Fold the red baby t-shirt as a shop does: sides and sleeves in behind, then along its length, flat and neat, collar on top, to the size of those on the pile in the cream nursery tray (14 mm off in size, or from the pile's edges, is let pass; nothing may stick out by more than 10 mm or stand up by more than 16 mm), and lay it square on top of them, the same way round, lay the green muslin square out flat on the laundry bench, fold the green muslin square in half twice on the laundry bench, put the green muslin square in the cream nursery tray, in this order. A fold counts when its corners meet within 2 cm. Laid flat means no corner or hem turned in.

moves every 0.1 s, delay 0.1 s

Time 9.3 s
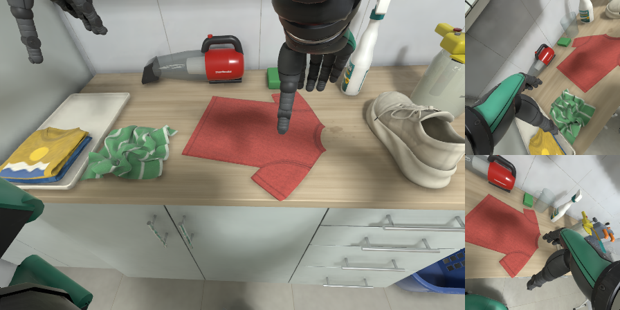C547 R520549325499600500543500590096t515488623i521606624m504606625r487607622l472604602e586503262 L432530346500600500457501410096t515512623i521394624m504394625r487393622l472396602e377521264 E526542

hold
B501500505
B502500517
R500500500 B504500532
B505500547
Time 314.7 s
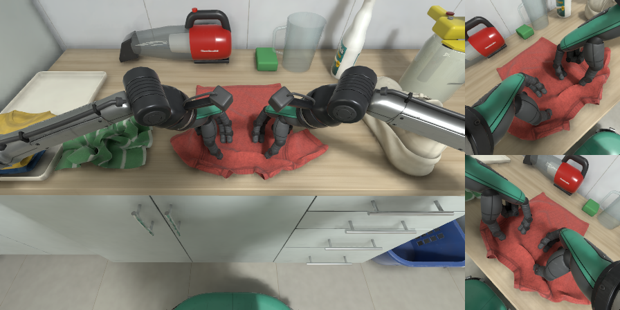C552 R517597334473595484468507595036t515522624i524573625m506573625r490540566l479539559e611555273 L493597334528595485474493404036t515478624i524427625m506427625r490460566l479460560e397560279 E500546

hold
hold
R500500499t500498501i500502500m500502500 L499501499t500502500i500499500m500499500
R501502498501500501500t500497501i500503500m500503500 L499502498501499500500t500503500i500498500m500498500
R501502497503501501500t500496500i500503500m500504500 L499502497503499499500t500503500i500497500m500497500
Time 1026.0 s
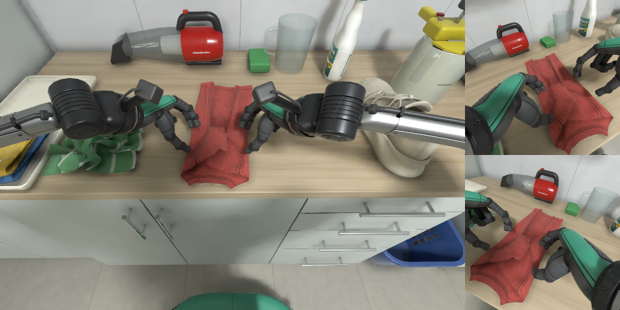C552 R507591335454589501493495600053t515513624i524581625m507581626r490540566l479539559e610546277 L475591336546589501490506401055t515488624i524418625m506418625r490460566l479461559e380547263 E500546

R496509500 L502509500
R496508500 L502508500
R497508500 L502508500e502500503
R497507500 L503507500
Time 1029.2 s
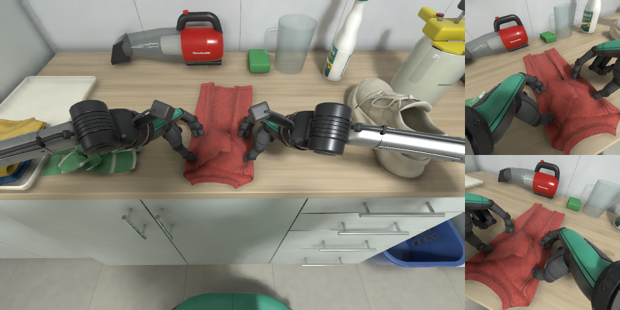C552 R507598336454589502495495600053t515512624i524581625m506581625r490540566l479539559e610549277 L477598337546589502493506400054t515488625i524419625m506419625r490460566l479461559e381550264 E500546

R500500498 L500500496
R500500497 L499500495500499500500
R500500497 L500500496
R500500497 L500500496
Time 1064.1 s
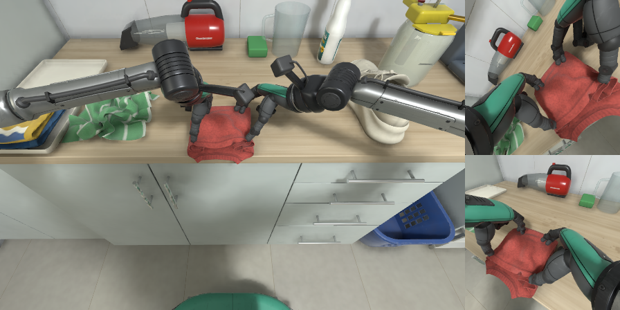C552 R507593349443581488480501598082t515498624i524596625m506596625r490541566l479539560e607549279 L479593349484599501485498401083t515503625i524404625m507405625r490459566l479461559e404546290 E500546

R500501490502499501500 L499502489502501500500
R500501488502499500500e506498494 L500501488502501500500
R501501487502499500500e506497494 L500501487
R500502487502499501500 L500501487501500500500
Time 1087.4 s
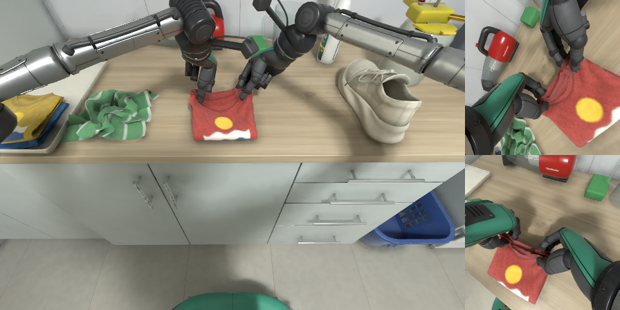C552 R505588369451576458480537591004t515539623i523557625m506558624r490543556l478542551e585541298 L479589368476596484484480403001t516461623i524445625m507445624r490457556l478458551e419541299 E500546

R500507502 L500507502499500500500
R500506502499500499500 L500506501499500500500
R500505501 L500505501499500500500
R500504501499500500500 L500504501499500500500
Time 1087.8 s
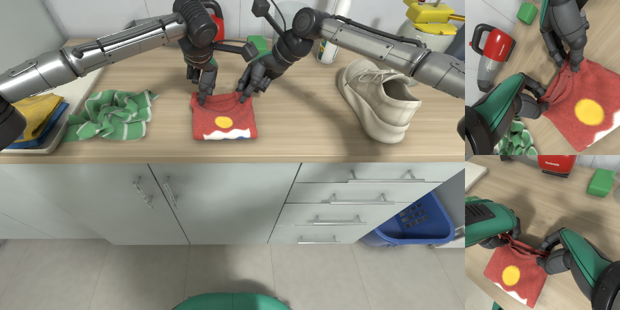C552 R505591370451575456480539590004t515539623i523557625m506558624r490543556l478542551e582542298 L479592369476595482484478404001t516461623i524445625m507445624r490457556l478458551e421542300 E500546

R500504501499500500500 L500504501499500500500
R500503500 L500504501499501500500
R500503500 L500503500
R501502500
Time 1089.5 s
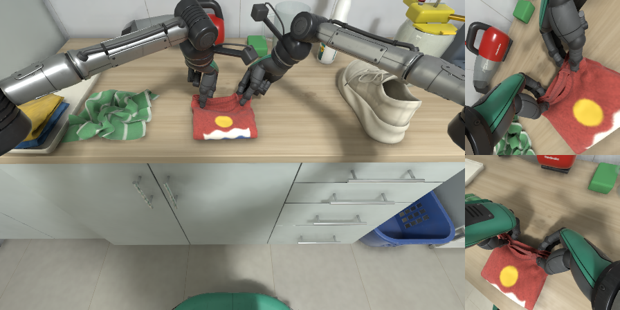C552 R505594371451574455480541589004t515539623i523557625m506558624r490543556l478542551e581543299 L479595370477595480483476404001t516461623i524445625m507445624r490457556l478458551e422543300 E500546

R499504504502501500500t500498501i500502500m500502501r500498508l501499505e499498501 L498503505494496488500t499502500i499496500m500496500r500502508l501501504
R500503504503501500500t500494501i500504500m500503501r500499505l500498504 L498503505497496488500t499504501i500496500m500496501r500501506l501502505
R500502503505501501500t500490501i500507500m501507501l500499503 L498502504500496489500t499510501i500491500m500491501
R500502503507501502500t500493500i500504500m501503500r500500502 L498501503502496489500t499507501i500496500m500496501r500500502
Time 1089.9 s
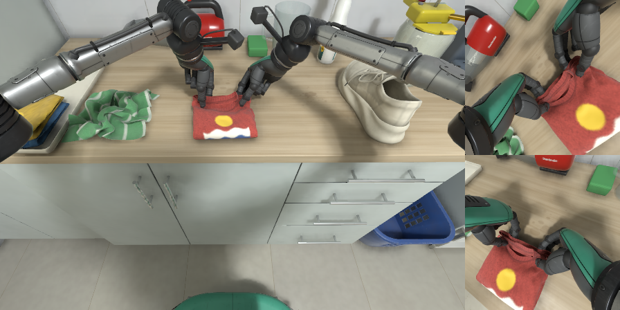C552 R505595372450576458482538591011t515534624i523561625m506561625r490541562l478540555e580543299 L479596372495596472484471406008t515464624i523441625m506441625r490459563l479460555e421546299 E500546

R500501502508501502500t500490500i500507500m500506500l500500502 L499501502504496489500t499510500i500493500m500493500r500500502l500500502
R499500502509502502500t500497500i500502500m500502500r500500502 L499500503505497490500t500502500i500499500m500499500e484504492
R499500502511502501500t500495500i500505500m500506500r500500502 L498500503506497491500t500506500i500494500m500494500r500500502l500500502
R500500502512501501500t500499500i500502500m500503500l501500502 L498500502508498491500t501501500i500498500m500498500r500501501
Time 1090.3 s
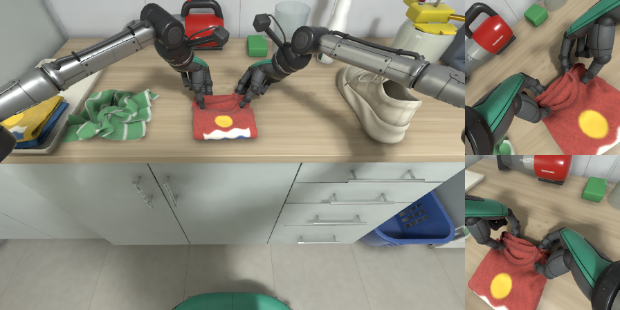C552 R505596374447579469483525595026t515526624i523567625m506566625r490541564l478540557e584544297 L479596373511597478485480403023t515473625i523435625m506435626r490459565l478460558e415548296 E500546

R500499502512501501500t500494500i500506500m500507500 L499500501509498491500t500506500i500493500m500493500r500501501
R499499502512501500500t499497500i500502500m500502500 L499500502509498491500t500502500i500499500m500499500l500501501
R499499502512501499500t499491500i500507500m500507500l500499501 L499500503508498492500t500507500i500494500m500494500
R499499502510501499500t499496500i500502500m500502500 L499500503507499493500t500503500i500499500m500499500
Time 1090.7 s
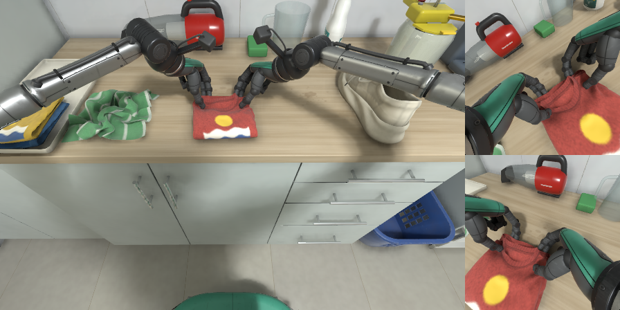C552 R505596376447583485484507598036t515521624i523571625m506572625r490541566l479540559e589544295 L479596375524597491487494401032t515477625i523430625m506430626r490460566l478461559e408552292 E500546

R499499503508501499500t499491499i500507500m500507500 L500499503506499495500t501509500i500493500m500493500l501500500
R500499503506501498500t500496500i500502500m500502500 L499499503504499496500t501504500i500499500m500499500
R500499503504501498500t500491499i500507500m500507500l501500500e499495501 L500500503503499497500t501509499i500494500m500494500
R500500504503501499500t500495500i500503500m500503500 L500500504502499498500t500504499i500498500m500498500
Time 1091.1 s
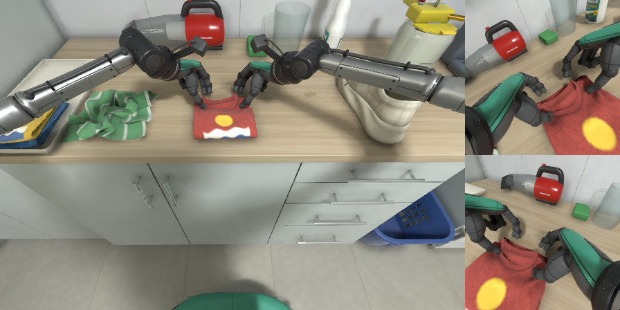C552 R505596377449586495486497599050t515513624i523577625m507578625r490541566l478539560e591544294 L479596377531595499488503401044t515484625i524425625m506425626r490460566l479461559e405554289 E500546

R500500505502501499500t499493500i500506500m500505500 L500500504502499499500t500509499i500493500m500493500
R500500504502501499500m500503500 L500500504502499499500t500504500i500497500m500497500
R499499505502501499500t499496500i500504500m500504500 L500499505502499499500t500507500i500494500m500494500
R499499505502500499500 L500500505502500499500t499504500
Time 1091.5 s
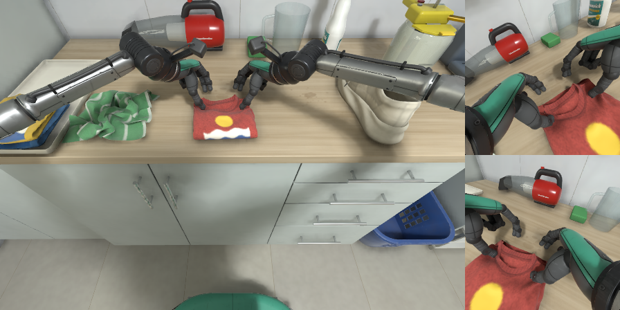C552 R505596380450587499487494599063t515505624i523583625m507583625r490541566l479539560e590543294 L479596379533594503490506401058t516492624i524419626m506419626r490460566l479461559e405555288 E500546

R500499505502500499500t499500500 L500500506502500499500t499504500i500496500m500496500
R500500505502501499500t499502500 L499499506t499501500
R499500506502501499500t499503500 L499499506502500499500t499499500
R499500506502500499500t499504500 L500499506t500497500
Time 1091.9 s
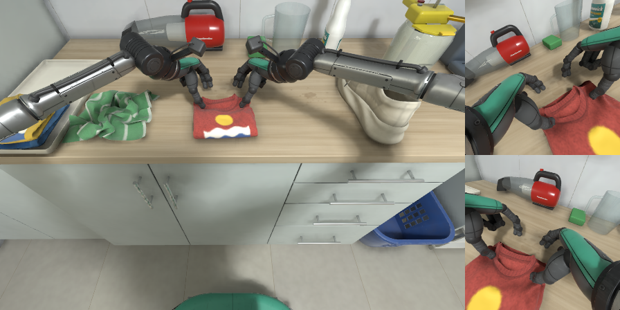C552 R505596382451587502488491599066t515504624i524585625m507585625r490541566l479539560e589543295 L479596381534594505490509401066t515497624i524415626m506415626r490460566l479461559e406555289 E500546

R500499506502500499500t499504500 L500500507502500499500
R500499506502500499500t499504500 L499499507t500496501
R500500507502500499500t499504500 L499500507502500500500t500496501
R499500507502500499500 L500499507
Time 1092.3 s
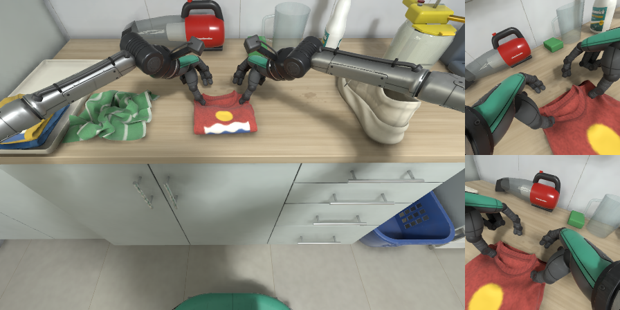C552 R504595385453588504487489599062t515507624i524585625m507585625r490541566l479539560e587543296 L479596384535593507490511401064t515494624i524415626m506415626r490460566l479461559e407556289 E500546

R500500507502500500500t499503501 L500500507502500500500t499497500
R500500506502500500500 L499500507
hold
R500500501
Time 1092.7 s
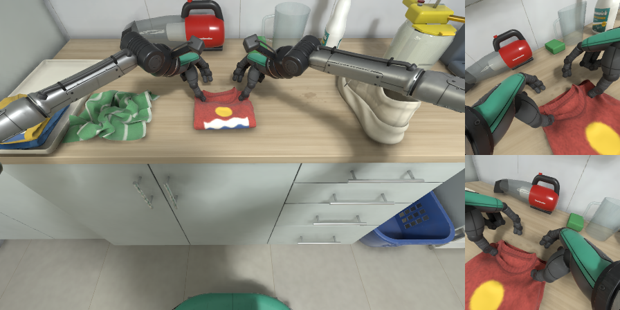C552 R504595388453588506487487598060t515509625i524585625m507585625r490541566l479539560e586544297 L478596387535593509490513401061t515491625i524415626m506415626r490460566l479461559e408556290 E500546

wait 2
Rt498500499
hold
L501501501
hold
Rt499500500 Lt499500500
hold
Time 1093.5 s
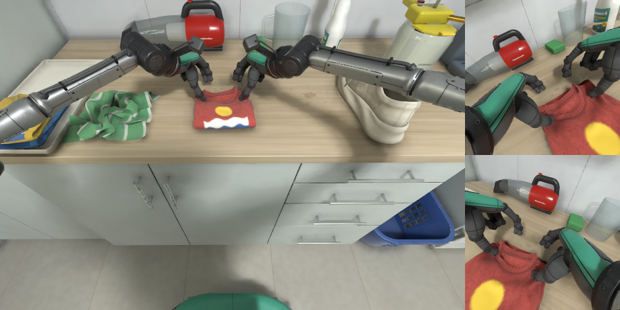C552 R504595388453588506488487598061t515509624i524585625m507585625r490541566l479539560e585544297 L479596387535593509490513401061t515491624i524415626m506415626r490460566l479461559e409556290 E500546

hold
Rt499500500
R500498500t500502500i500499500m500499500 L499498500500500498500t500499500m500501500
R500494500499499500500t500508500i500496500m500496499l500500499 L499496499498501495500t500493500i500503500m500504499r500500499
R500492499498499500500t500503500i500498500m500498500l500501500 L498495498497502494500t500498500i500502500m500503500r500499500
R499493499498499500500t500502500l500501500 L498495498498502495500t500496500i500505500m500505500r500499500
R499495499499499500500t500507500i500496500m500496500r500500499l500500499 L499496499499502496500t500496500i500505500m500505500r500500501
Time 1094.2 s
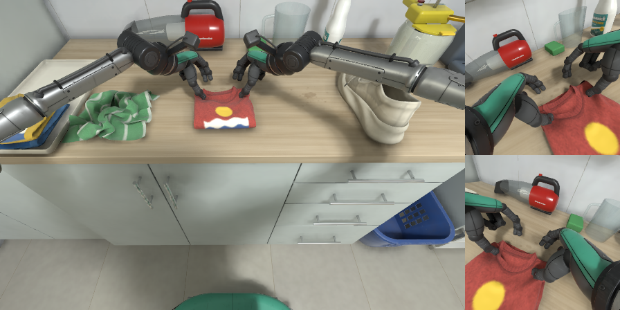C552 R504593387453588504487488598053t515514624i523582625m507582625r490541566l479539559e585543297 L478595387540591506489511401055t515487625i524417626m506418625r490460566l479461559e408556290 E500546

R498497500500499500500t500501500i500498500m500498500r500499501l500499500 L500498499500502497500t500496500
R498499501501499500500t500504500i500495500m500495500 L500500498501502498500t500496500i500505500m500504500r500501500
R496500501t500501500i500499500m500499500r500500501 L500500498502502498500t500497500i500502500m500502500r500500499
R495500501502500501500t501507500i500497500m500497500r500500499l501501499 L501500498502502498500t501491499i500505499m500505499r500500497l500500498
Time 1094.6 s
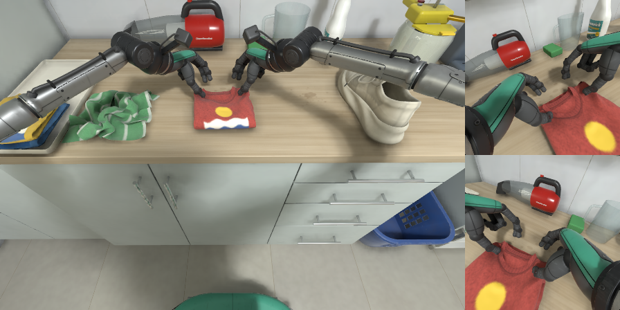C552 R504592387453588503485489598048t515516624i523579625m507580625r490540566l478539559e585542297 L478594386545589505487512402046t515484625i524422626m506423625r490460567l479461559e407556289 E500546

R495500501t500501500r500501500l501501500 L501501498502503499500t500500499i500501500m500501500r499500500l500500501
R496501501502500501500t500502500i500495500m500495500 L500501499502502499500t500495499i500504499m500504499r500500499l500501500
R497501501502500501500t500501500i500499500m500499500l500500501 L500501499502501499500t499502500i500500501m500500501r500500501l500500501
R498502500t500508499i500497500m500497500r500500499l500500499
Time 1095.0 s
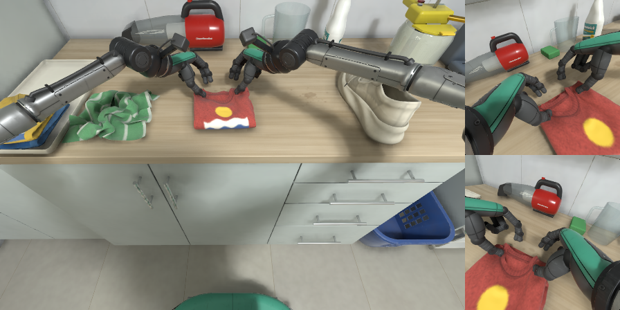C552 R502592388452588505485486598041t515520624i523576625m507576625r490541566l479539559e584543297 L479594386547588506483515403039t515480624i524426625m506426625r490460565l479461559e406557288 E500546

R499502499501501501500t500501500r500499500l500499500 L500501500501501500500t500502501r500500501
R500503500t500504499i500496499m500496499r500500499 L500502500
R500504500501500500500t500497500i500499500m500499500r500500501l500500501e500499501 L500503500i500500499
R500505499 L500504500499500500500
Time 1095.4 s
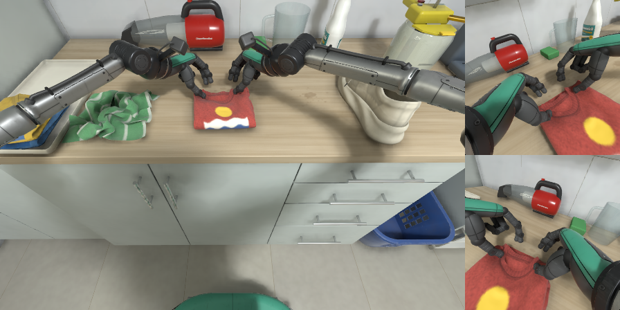C552 R501594388451587507486484598034t515523624i523573625m506573625r490540566l479539559e584544297 L479595386547588507482517403040t515481624i524426626m506426626r490460566l479461559e406558287 E500546

R500506499501500500500 L500504500
R500504500 L500503500
Rt499498501
hold
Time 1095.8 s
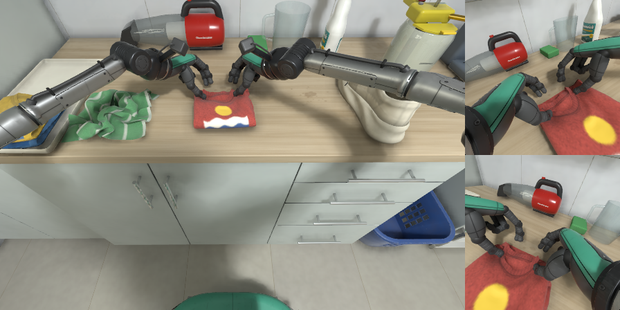C552 R501595388451587508486483598036t516522624i524573625m507573625r490540566l479539560e584544297 L479596386547588506482516403040t516481625i524426625m506426626r490460566l479461559e406558287 E500546

hold
Lt499500499
R499501499500499498500t500502500 L500500499500499500500t499498499i500499500m500501499
R499500499500498495500t500508498i500496499m500496499r500500498l500500499 L500499498500498501500t500493499i500502500m500504499r500500499e497496499
R499500499500498493500t500503500i500496500m500496500r500500499 L499500497501498502500t499499500i500501500m500503499r500499500
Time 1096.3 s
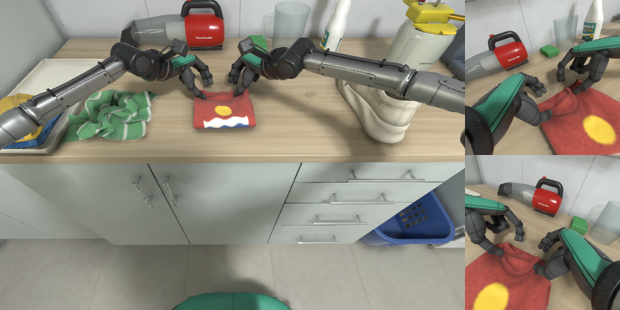C552 R501595388453588508485483597035t515523624i524573625m507573625r490540566l479539560e584544297 L479596385547588506483516403039t515480624i524425625m506427625r490460566l479461559e406558287 E500546

R498500498500498492500t500504499i500498500m500498500 L499500497502498502500t500497500i500504500m500503500r500499500
R498500498500498493500t499498501m500500501r500500501l501500500 L499500497501498501500t499498500i500504500m500504500r500500501
R499500498500498494500t499499500 L499500497501498501500
R499500498500498495500t500504499i500497499m500497499r500500499 L500500497501498501500t499498500i500504500m500504500
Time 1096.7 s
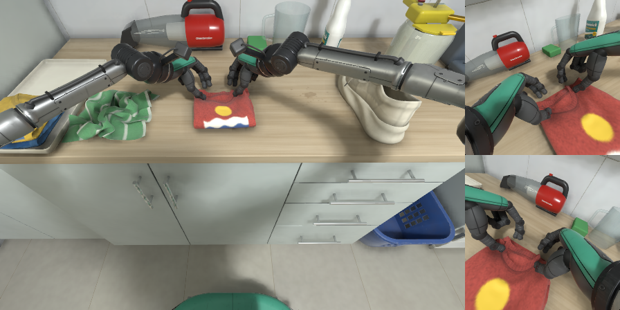C552 R501596387463593506480485597028t516527624i524570625m507570625r490540566l479539559e582542299 L478596384545589509486517402030t516475624i524430625m506431625r490459566l479461559e404558287 E500546

R499500498499497496500t499500500i500499500m500498500r500499500 L500500497501498502500t499498500i500504500m500503500
R500500498499497497500t499502501i500497500m500495500r500499500 L500500496m500504500
R500500498500497499500i500498501r500500501 L500500497501499501500t500498500i500504500
R500500498500497499500t500502501i500497500m500495500 L500500497501499501500t500498500i500504500m500504500
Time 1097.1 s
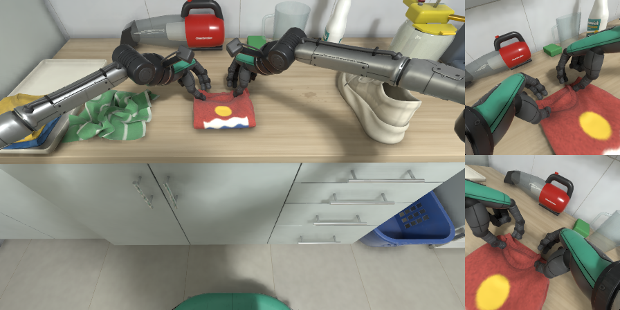C552 R501596386467594504475487596022t515529624i524568625m507567625r490540566l479539559e580540299 L478596383542590512488518402023t515473624i524434625m506436625r490460567l479461559e403558286 E500546

R501500498499498499500t500503500i500496500m500495500 L500500497501499501500m500503500
R500500498t500503500i500495500m500495500 L500500497500499501500t500493500i500504500m500504500
R500500497t499503500m500495500 L500500497500500501500t499498501i500504500m500504500
R501500497500501499500t499503500i500496500m500495500 L500500497t499498501i500504500m500504500
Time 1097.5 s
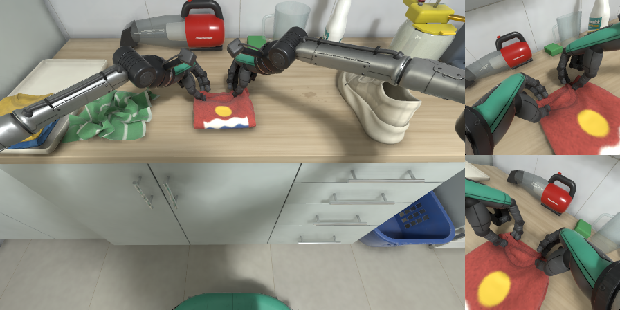C552 R501596385468595502473488596013t516534624i524563625m506561625r490540566l479539559e581540299 L478596382541590513489519402014t516468624i524438625m506440625r490460567l479461559e402558285 E500546

R501500497501502499500t499503500i500495500m500495500 L500500497500501501500t499498500i500504500m500504500
Rt500503500i500495500m500497500 Lt500496500i500504500
R500500499t499500500i500497500m500499500 Lt500496500
Rt500506498i499497499m499496498r500500499 L499500500500500501500t500497500
